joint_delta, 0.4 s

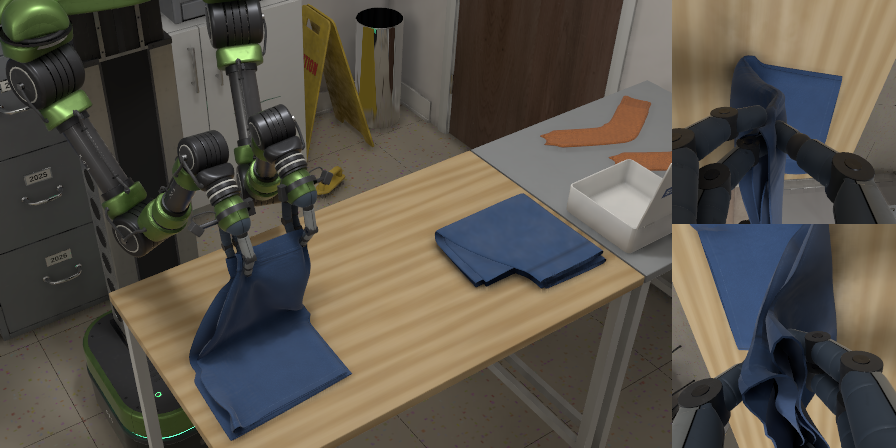R joints -21 30 119 -16 -98 -166, 601 -59 1000, 21 4 -98, -98 3 -21, 0, tips 0 -9 146, 12 7 148, -12 6 148. L joints -19 30 120 -15 -99 -166, 602 75 1004, 21 -5 -98, 98 5 21, 0, tips 0 -4 142, 12 -21 144, -12 -9 149. Torso joints 494. Base. Camera 1819 -650 2158, -66 43 -62, 55 83 -1

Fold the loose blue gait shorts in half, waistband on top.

R521529411526554500500t500528484i500478488m500477487 L519532406516552509500t500482487i500501500m500528485 B500500500
